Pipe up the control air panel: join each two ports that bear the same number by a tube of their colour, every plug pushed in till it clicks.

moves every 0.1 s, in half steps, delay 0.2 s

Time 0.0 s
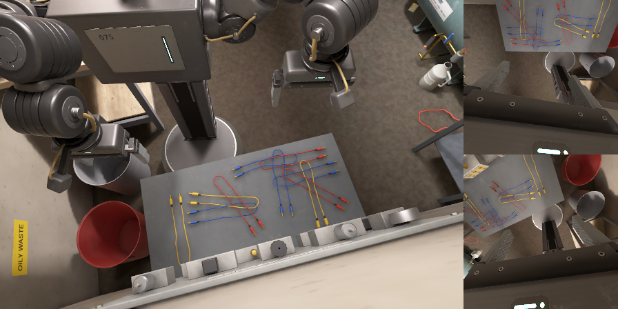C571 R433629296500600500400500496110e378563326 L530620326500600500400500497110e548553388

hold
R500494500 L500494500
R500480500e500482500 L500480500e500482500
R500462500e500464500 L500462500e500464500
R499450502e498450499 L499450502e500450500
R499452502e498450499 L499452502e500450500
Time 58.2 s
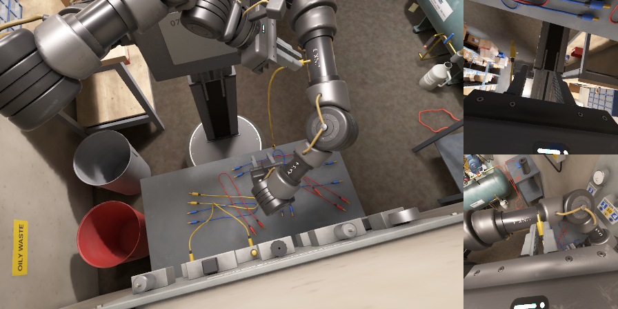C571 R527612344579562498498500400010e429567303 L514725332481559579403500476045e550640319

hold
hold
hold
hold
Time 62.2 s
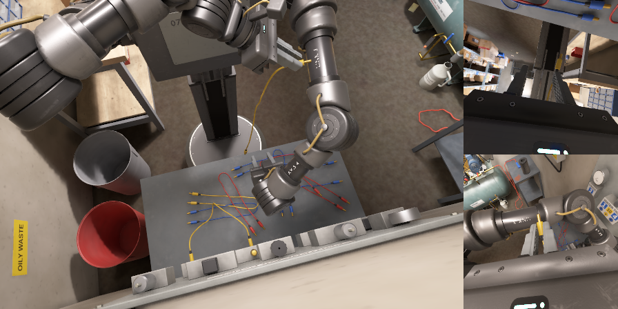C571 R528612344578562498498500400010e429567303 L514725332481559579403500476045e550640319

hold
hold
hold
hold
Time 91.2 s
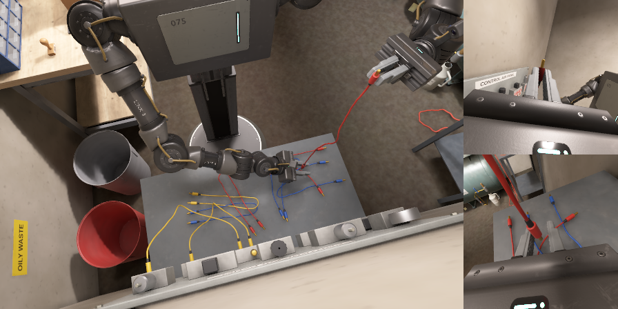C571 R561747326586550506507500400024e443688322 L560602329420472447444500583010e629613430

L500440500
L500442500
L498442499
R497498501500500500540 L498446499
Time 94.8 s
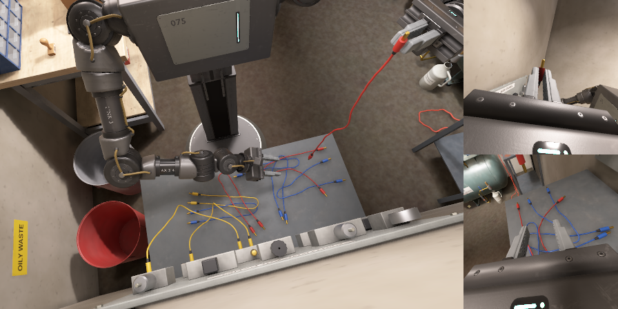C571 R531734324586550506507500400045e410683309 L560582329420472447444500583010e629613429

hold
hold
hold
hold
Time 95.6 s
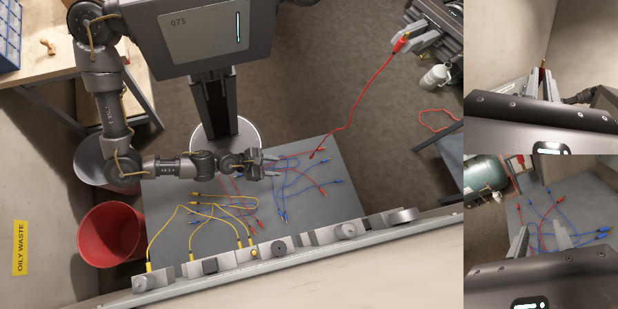C571 R531734324586550506507500400045e410683309 L560582329420472447444500583010e629613429

hold
R471496498501506506500
R439490494504510512500
R407486489508514517500
R393484488510516521500e422464478 L491500499500502500500
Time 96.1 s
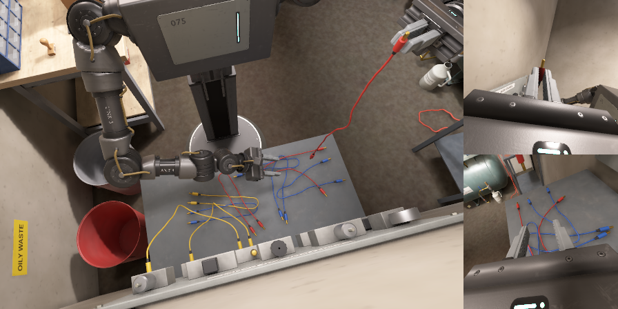C571 R530733324586551505506501400045e409683309 L560582329420472447444500583010e629613429

R382486488514518523500e417456477 L466508497503512502500
R381486489514518523500e419450478 L438516493505524503500
R380486486514516523500 L413524487508534503500
R380484486515516524500 L398526484510538499500e496606352
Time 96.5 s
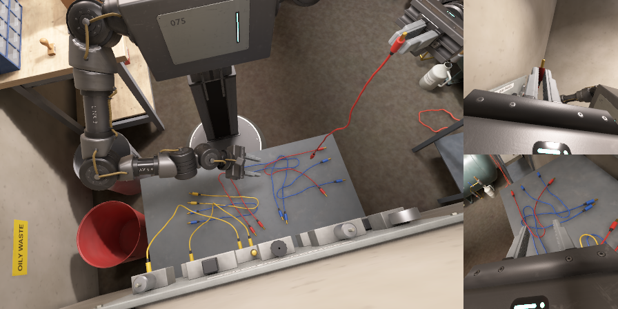C571 R513731323580560501497506400045e394678306 L559582329420472447445500584010e629616427

R377484487515516524500 L381526485510538492500e486572345
R377484487516516523500 L373524487510532485500e477534349
R376486489518518524500 L370522487509526475500e469504349
R374486488521520526500 L371520485508520469500e463476352
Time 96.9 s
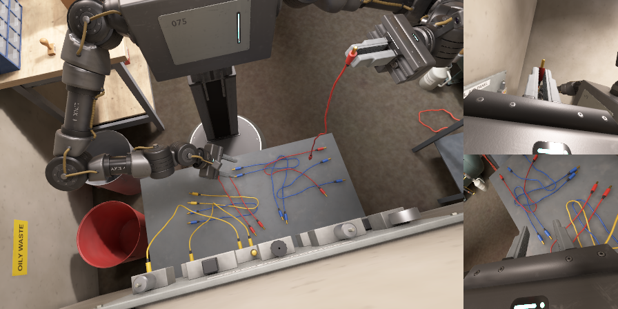C571 R488727321569573498482515403045e379667303 L540587326409475467468494594010e629636401

R376488489524524530500 L374518485507516464500
R378492485527528532500 L377518484508510462500
R392496487530532534500 L378520485507504459500
R405500488535534535500 L377524487506500458500
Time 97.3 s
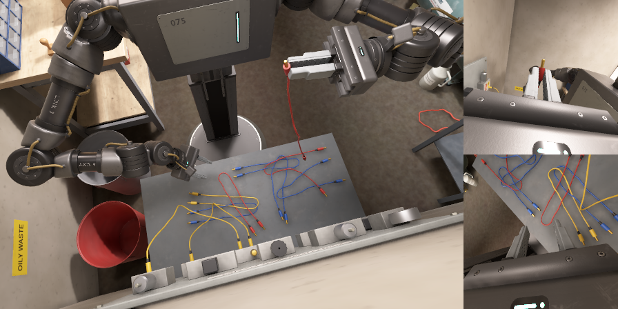C571 R464725319556583500467523409045e365654303 L515591324402493481482494598010e622634372

R430506490535536535500 L378530490505496460500
R451510492536536533500 L380536494505492460500
R477514492535536530500 L383546496505486463500
R494516494536536526500e546490473 L388552499506482466500
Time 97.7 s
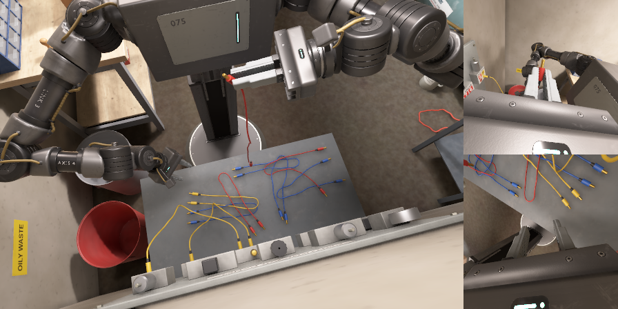C571 R446724316539592508443531424045e360644302 L491596322403520484483495598010e608618349

R509520497537536524500 L392558501506476468500
R517520499537536524500 L394560505508472469500
R522518500540532523500 L395556508508472469500e348380463
R521516501541528524500 L400544507509472472500
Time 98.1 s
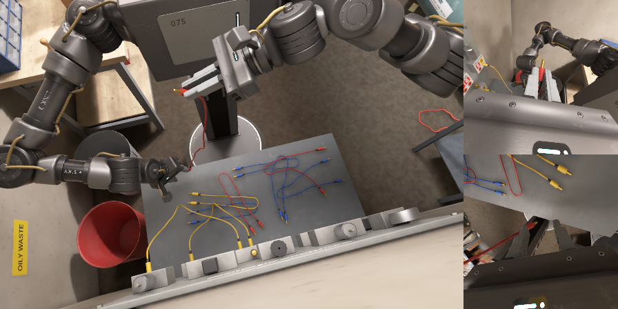C571 R443727315527594521424534445045e368641297 L472604322411540477474497597010e587599333

R522512503546522525500 L420518505507476478500
R523508505548516529500 L445492505507482485500
R523498508548504536500e624502471 L475484503
R529490514551494543500e662486471 L494490501
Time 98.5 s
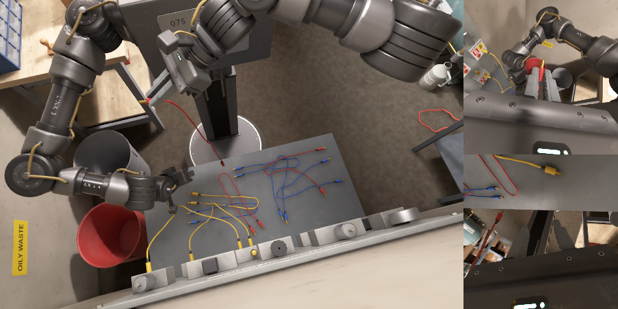C571 R447731315518588545408532475045e380645293 L450614323428559464455500590010e558578328

R537482517549486546500e703470477 L506498499500500500500
R542478520544484546500e722472499
R548480522531486537500e694484521
R548486522518492524500e642496528
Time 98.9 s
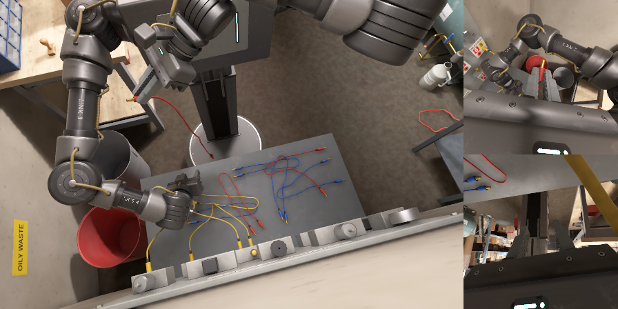C571 R452730318497570571403514482045e408643288 L446612324431562462452500588010e552572330

R531496518508496510500e573502519
R512498508
hold
hold
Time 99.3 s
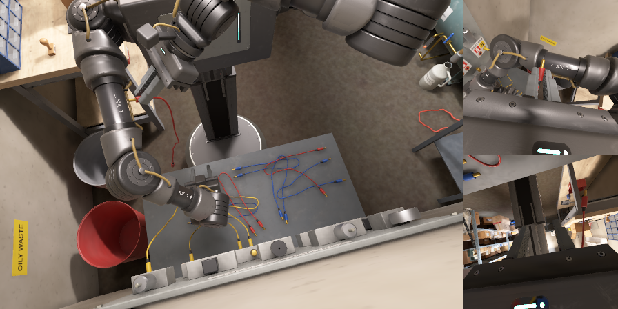C571 R461727321480556580403500476045e437641291 L447612324431562462452500588010e552572330

hold
hold
hold
hold
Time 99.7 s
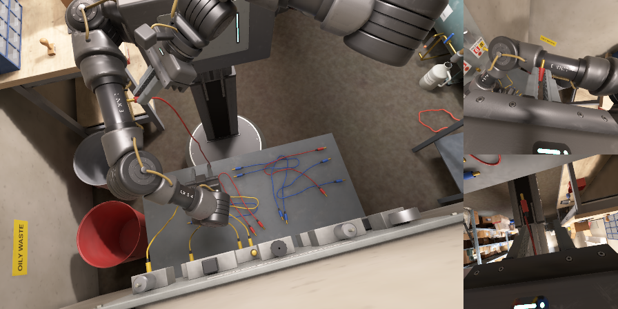C571 R461727321480556581403500476045e437641291 L447612323431562462452500588010e552572330

hold
hold
hold
hold
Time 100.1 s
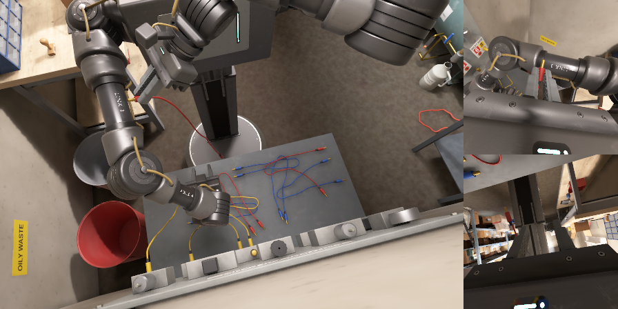C571 R461727321480556580403500476045e437641291 L447612324431562462452500588010e552572330

hold
hold
hold
hold
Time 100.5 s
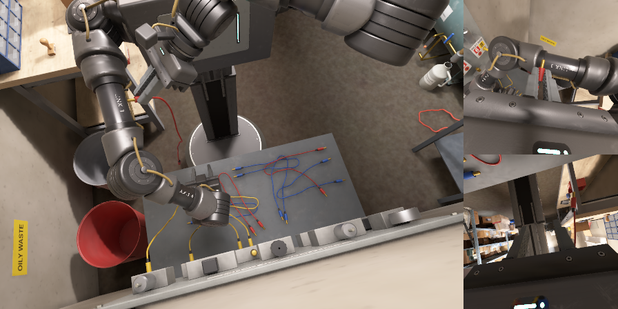C571 R461727321480556580403500476045e437641291 L447612324431562462452500588010e552572330

hold
hold
hold
hold
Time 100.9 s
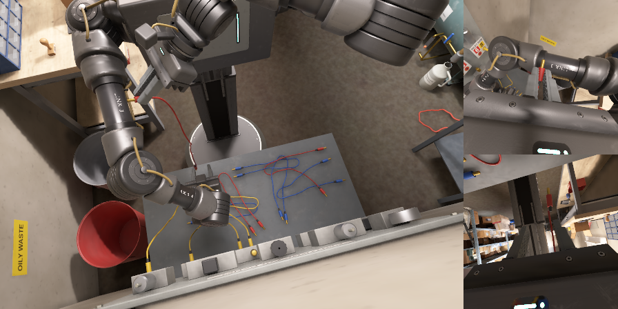C571 R461727321480556580403500476045e437641291 L447612324431562462452500588010e552572330

hold
hold
hold
hold
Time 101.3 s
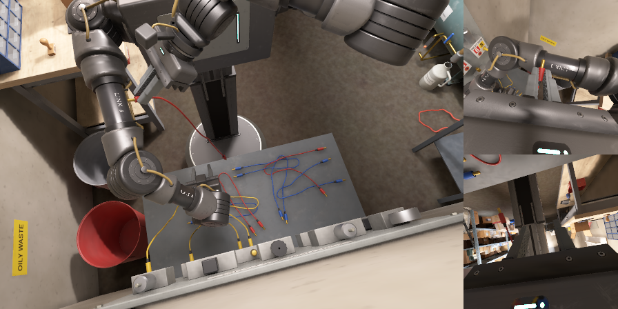C571 R461727321480556580403500476045e437641291 L447612324431562462452500588010e552572330

hold
hold
hold
hold
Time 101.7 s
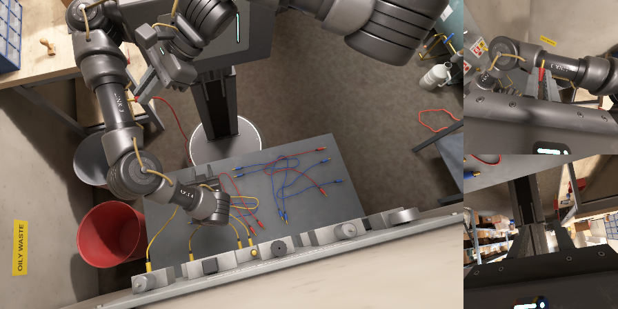C571 R461727321480556580403500476045e437641291 L447612324431562462452500588010e552572330

hold
hold
hold
hold
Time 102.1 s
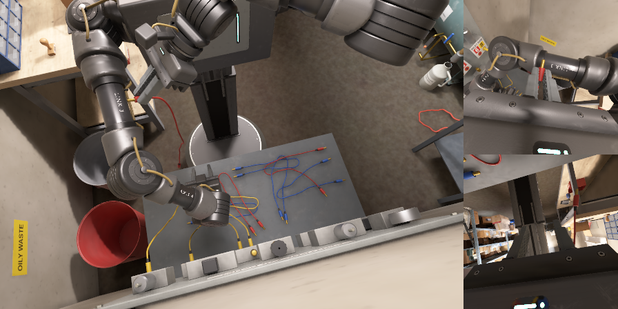C571 R461727321480556580403500476045e437641291 L447612324431562462452500588010e552572330

hold
hold
hold
hold
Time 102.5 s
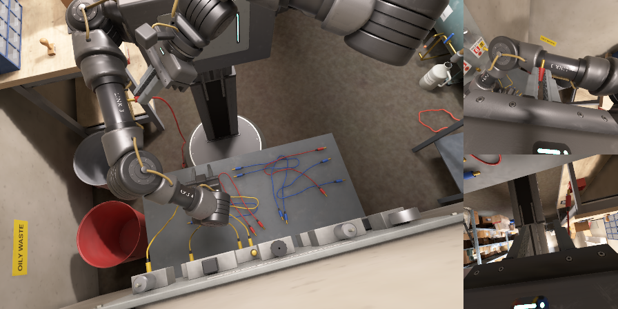C571 R461727321480556580403500476045e437641291 L447612324431562462452500588010e552572330

hold
hold
hold
hold
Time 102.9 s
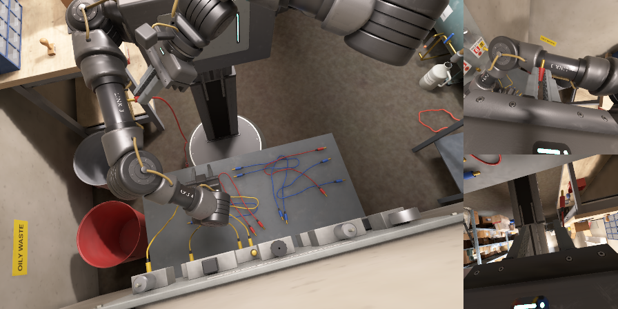C571 R461727321480556580403500476045e437641291 L447612324431562462452500588010e552572330

hold
hold
hold
hold
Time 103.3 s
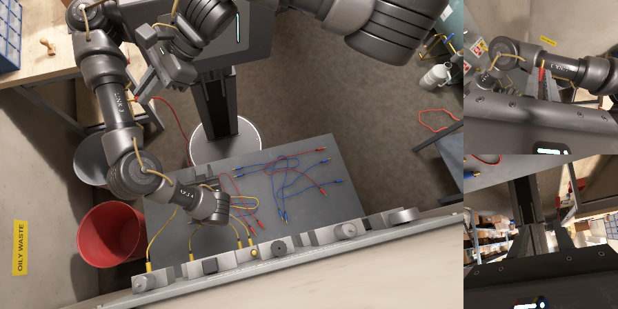C571 R461727321480556580403500476045e437641291 L447612324431562462452500588010e552572330

hold
hold
hold
hold
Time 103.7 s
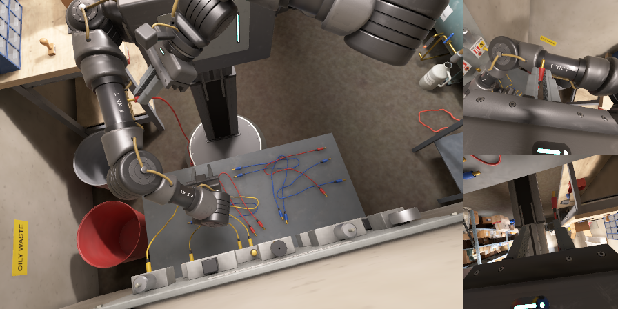C571 R461727321480556580403500476045e437641291 L447612324431562462452500588010e552572330

hold
hold
hold
hold
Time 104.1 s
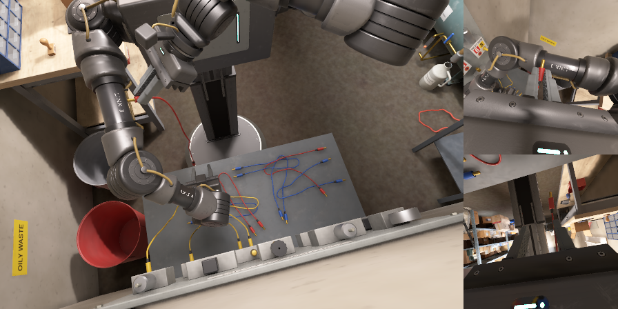C571 R461727321480556580403500476045e437641291 L447612324431562462452500588010e552572330

hold
hold
hold
hold
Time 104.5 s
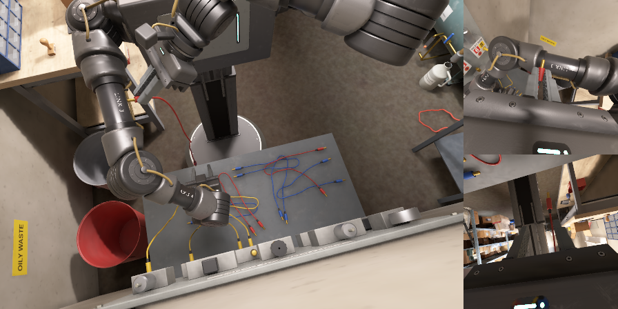C571 R461727321480556580403500476045e437641291 L447612324431562462452500588010e552572330

hold
hold
hold
hold
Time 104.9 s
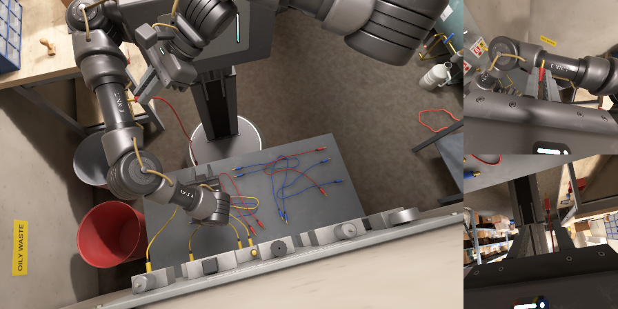C571 R461727321480556580403500476045e437641291 L447612324431562462452500588010e552572330

hold
hold
hold
hold
